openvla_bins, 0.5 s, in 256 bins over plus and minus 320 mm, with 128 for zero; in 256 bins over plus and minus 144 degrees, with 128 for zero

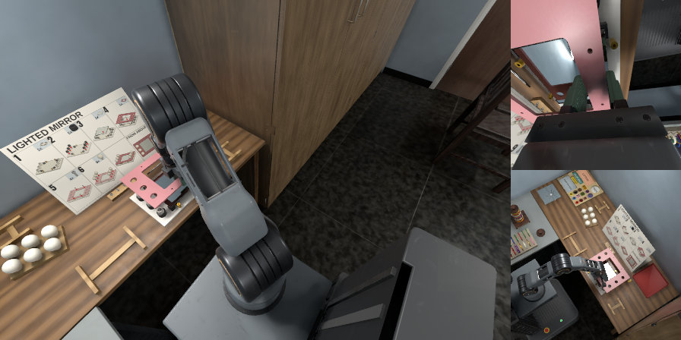R -274 30 853, 0 62 79, 81 46 -36, 33. Base. Head -55 53. Camera 1565, 0 -60 -80

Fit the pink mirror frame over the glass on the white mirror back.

129 128 130 128 128 128 1 128 128 128 128 128
